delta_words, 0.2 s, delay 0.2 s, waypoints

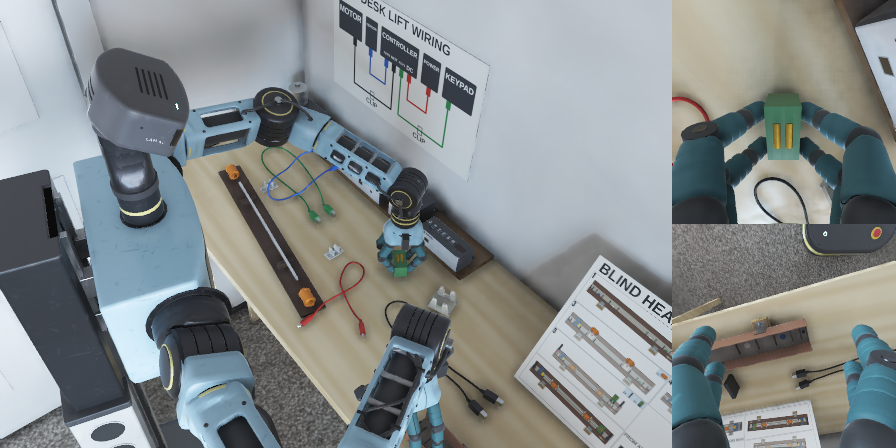R 111 949 496, 0 100 0, -37 0 93, 112, tips 19 -66 131, 19 66 131, -19 66 131, -19 -66 131. L 142 1112 953, 0 100 0, 100 0 2, 23, tips 19 18 131, 19 -20 131, -19 -20 131, -19 19 131. Base. Camera 1142, 0 72 69, 100 0 0

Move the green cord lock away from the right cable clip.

R right 0 tipaway 0i500500500m500500500r500500500 L down 2 ccw 1 close 15t500493498i500513496m500512496r500488497 B500500500
